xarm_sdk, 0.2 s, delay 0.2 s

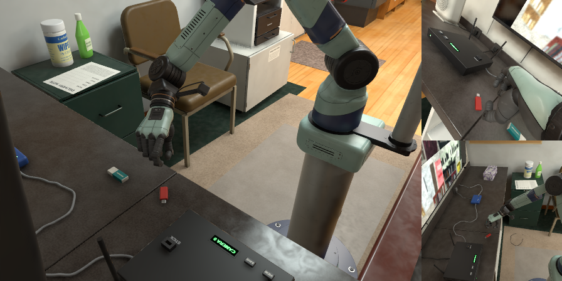R 239 530 80, -27 26 -93, -42 84 35, 20, tips 17 23 106, 17 72 107, 6 43 74, -10 41 66, -21 39 60. Camera -227 920 590, 51 -62 -59, -77 -64 0
arm.set_servo_cartesian([238.5, 529.7, 80.3, 159.4, -6.7, -151.0])
arm.set_gripper_position(177)
arm.move_thumb(16.9, 22.5, 106.5)
arm.move_index(17.0, 71.7, 107.3)
arm.move_middle(6.3, 43.2, 74.3)
arm.move_ring(-10.0, 40.6, 65.7)
arm.move_little(-21.3, 39.0, 59.6)

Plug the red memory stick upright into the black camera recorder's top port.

arm.set_servo_cartesian([238.8, 528.9, 79.9, 170.8, -19.7, -198.3])
arm.move_thumb(16.6, 21.8, 106.3)
arm.move_index(17.0, 70.9, 108.1)
arm.move_ring(-10.0, 40.6, 65.8)
arm.move_little(-21.0, 39.1, 59.7)
